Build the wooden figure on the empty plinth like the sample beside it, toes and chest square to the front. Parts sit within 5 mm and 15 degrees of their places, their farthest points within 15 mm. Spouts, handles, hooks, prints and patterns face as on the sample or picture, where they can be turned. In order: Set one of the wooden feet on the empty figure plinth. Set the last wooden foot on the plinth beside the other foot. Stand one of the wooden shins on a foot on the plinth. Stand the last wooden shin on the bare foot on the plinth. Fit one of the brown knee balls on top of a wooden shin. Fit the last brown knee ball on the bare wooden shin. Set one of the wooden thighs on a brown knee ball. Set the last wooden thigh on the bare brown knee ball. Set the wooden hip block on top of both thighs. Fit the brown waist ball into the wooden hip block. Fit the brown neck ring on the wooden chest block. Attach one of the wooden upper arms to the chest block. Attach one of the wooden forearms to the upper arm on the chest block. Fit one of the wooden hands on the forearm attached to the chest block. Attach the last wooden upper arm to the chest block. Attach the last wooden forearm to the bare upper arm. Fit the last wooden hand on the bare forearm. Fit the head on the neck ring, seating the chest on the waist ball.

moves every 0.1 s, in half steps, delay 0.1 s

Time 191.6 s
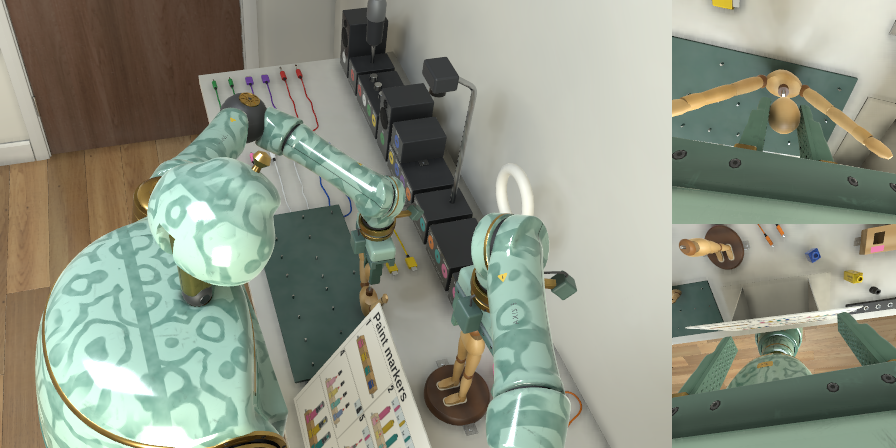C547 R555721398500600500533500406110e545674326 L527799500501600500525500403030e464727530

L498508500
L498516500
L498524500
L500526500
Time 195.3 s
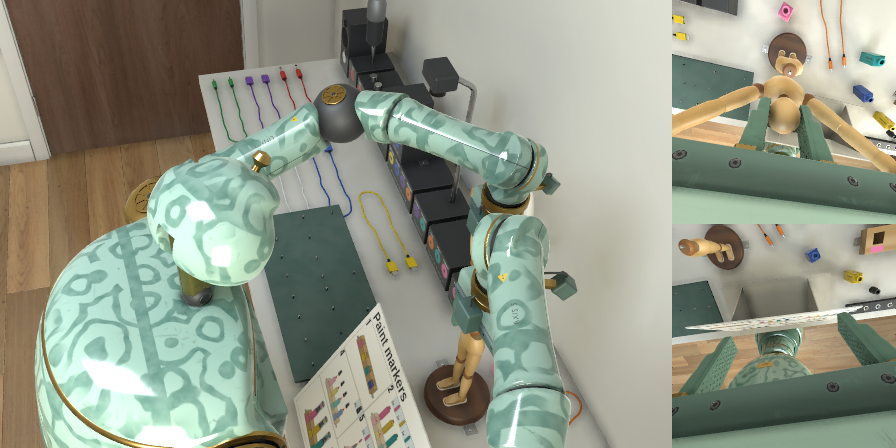C547 R555721397500600500533500406110e545674326 L569733451502600501526501404030e508691487

L503516496
L500512500
hold
hold
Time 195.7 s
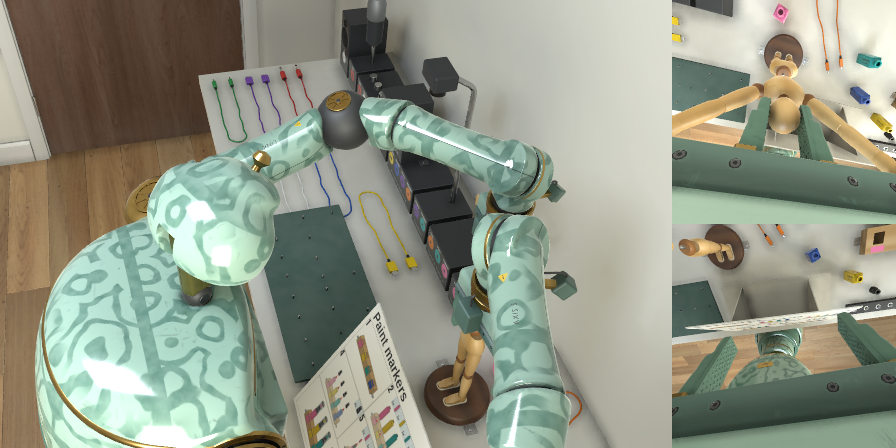C547 R555721398500600500533500406110e545674326 L570736450502600501526501403030e509692487

hold
hold
hold
L496500501
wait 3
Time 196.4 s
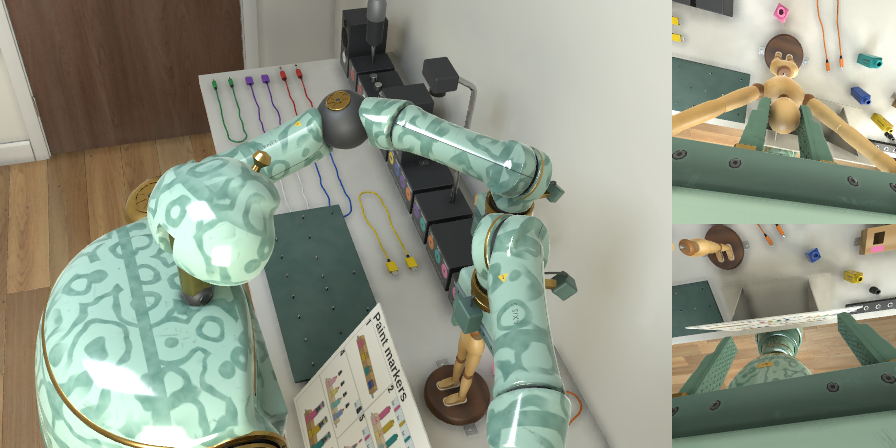C547 R555721398500600500533500406110e545674326 L569736450502600501526501404030e508692488

L498510500498500500500
L498522500496500499500
L498538502496500501500
L498548502496500501500e501528515
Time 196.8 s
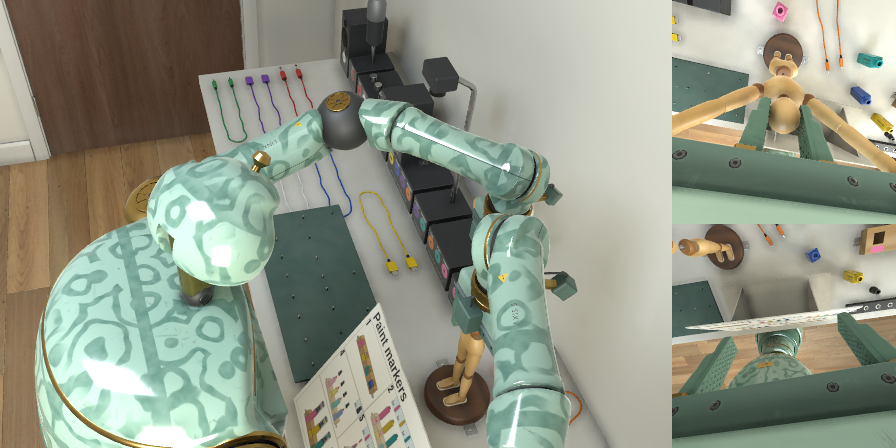C547 R555721398500600500533500406110e545674326 L569739450502600499526499404030e509696490

L498542500e500522512
L498528500e501514506
L500520500e502512502
L498520500e502510502
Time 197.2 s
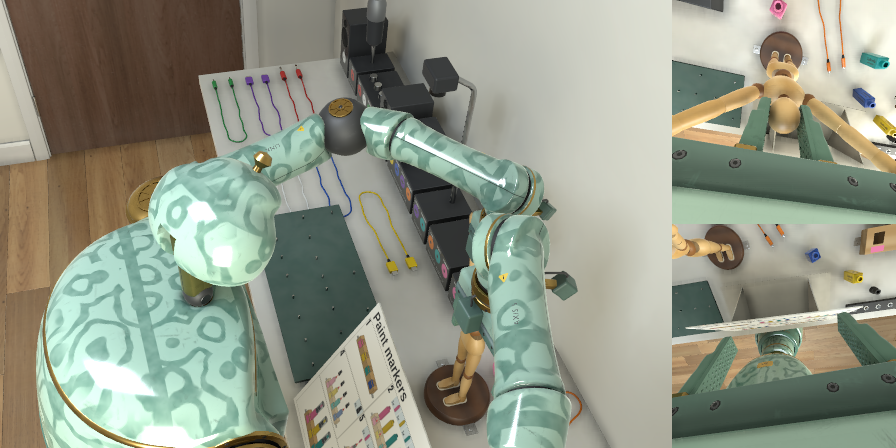C547 R555720398500600500533500406110e545674326 L569747450502600498526497404030e509699491

L498524502
L500526502
hold
L500514500
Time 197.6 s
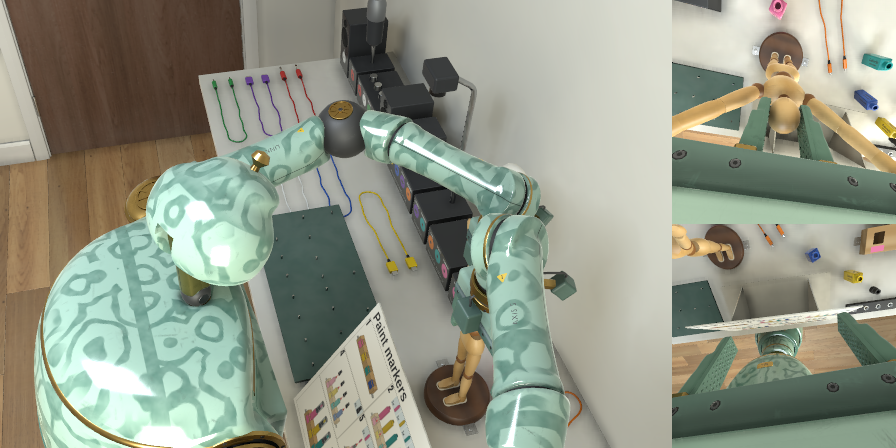C547 R555721398500600500533500406110e545674326 L569750450502600498526497404030e509701492

hold
hold
L500510502
L500506502
L500504502500500502500
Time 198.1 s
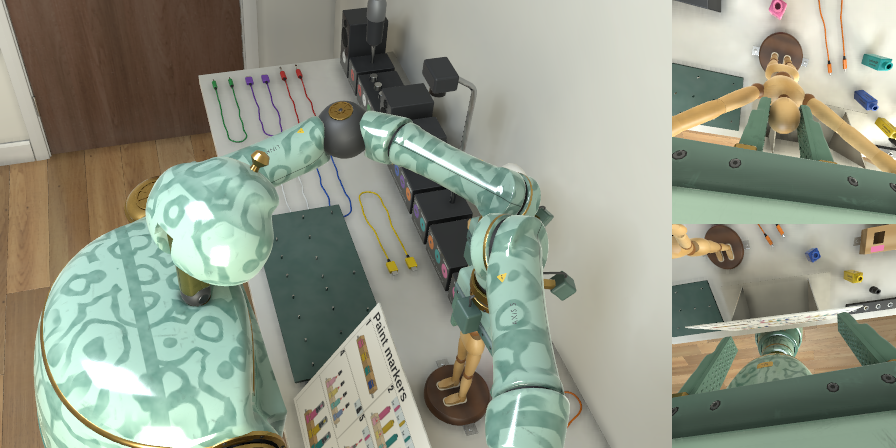C547 R555721397500600500533500406110e545674326 L569750450502600498526497404030e509701492

L500500502500500502511
hold
hold
hold
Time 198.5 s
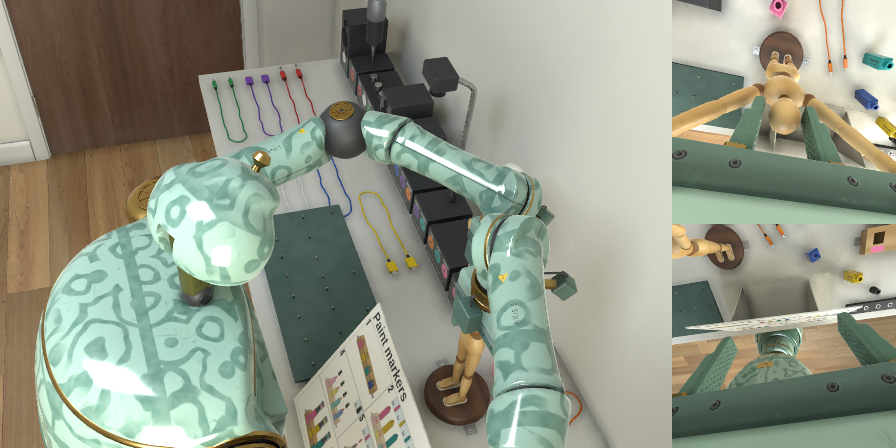C547 R555721398500600500533500406110e545674326 L569750450501600498526497403041e509701492

L500496500
L500488500
L498476500
L496456501
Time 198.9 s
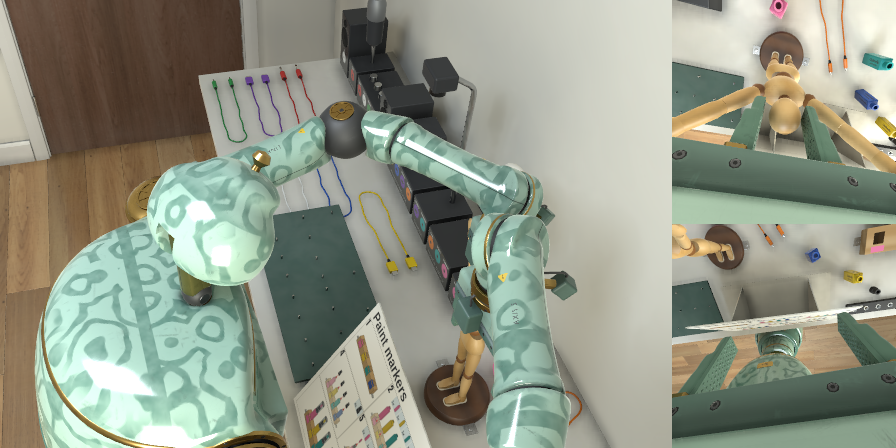C547 R555721398500600500533500406110e545674326 L569749450501600497526497404041e509699491

L489442504502500500500
L469448512
L445464520502500500500
L423478530
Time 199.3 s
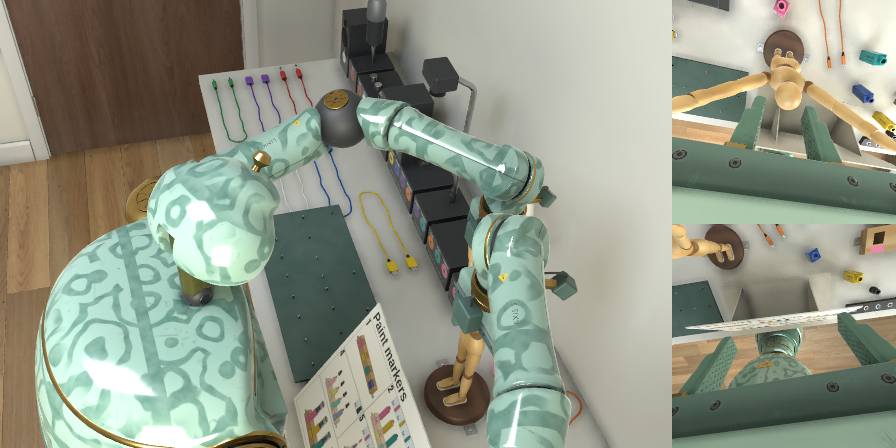C547 R555721397500600500533500406110e545674326 L565738452501600498526498404041e504693495

L408484535502500500500
L410488531
L422490525502500502500
L444492517
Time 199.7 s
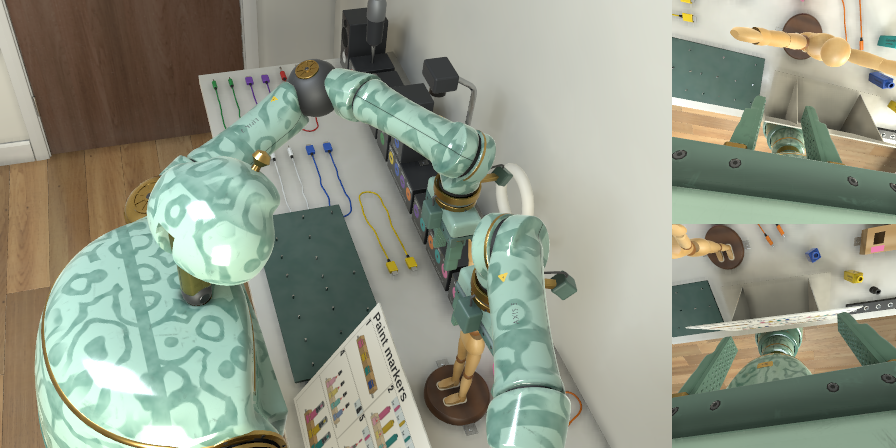C547 R555720398500600500533500406110e545674326 L547735459502600500526499403041e492689508

L465496511502500502500
L482498507
hold
hold
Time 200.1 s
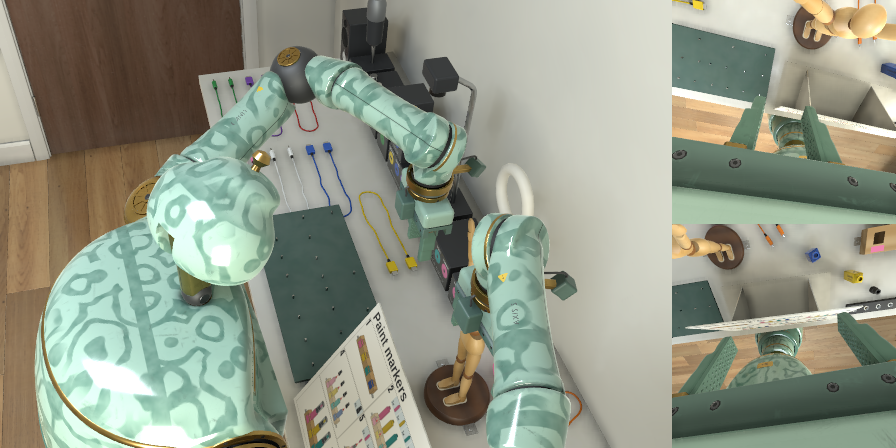C547 R555721398500600500533500406110e545674326 L541734461501600500526500403041e489688511

hold
hold
hold
hold
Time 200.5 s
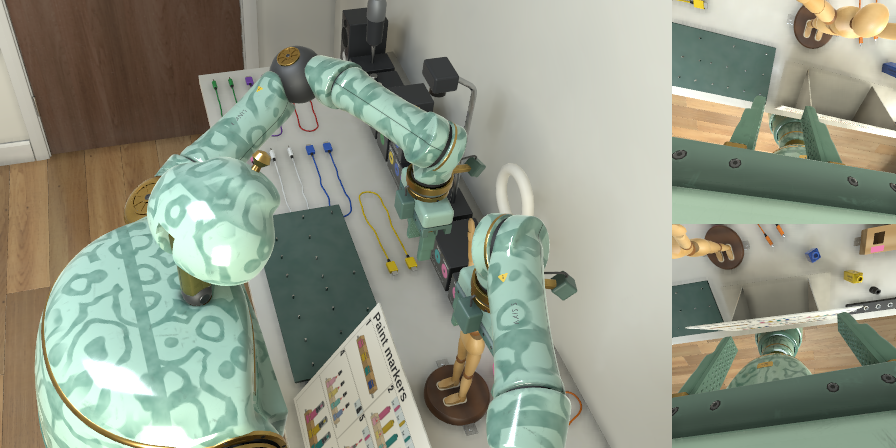C547 R555721398500600500533500406110e545674326 L541734461501600500526500403041e489688511

hold
hold
hold
hold
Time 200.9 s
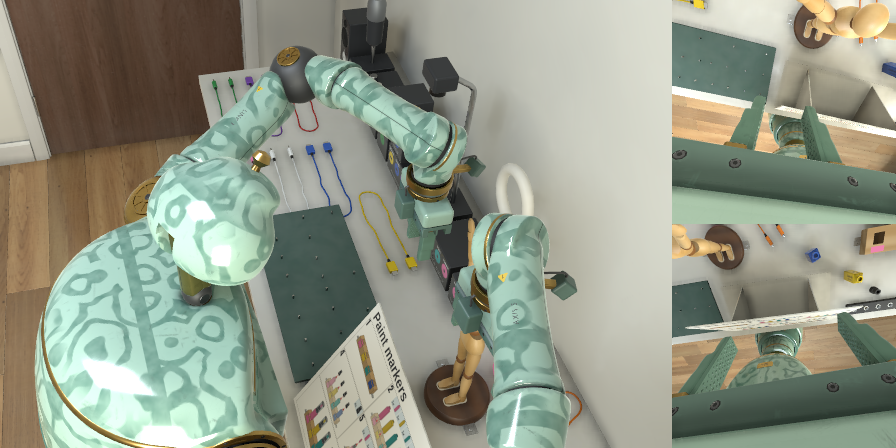C547 R555721398500600500533500406110e545674326 L541734461501600500526500403041e489688511

done
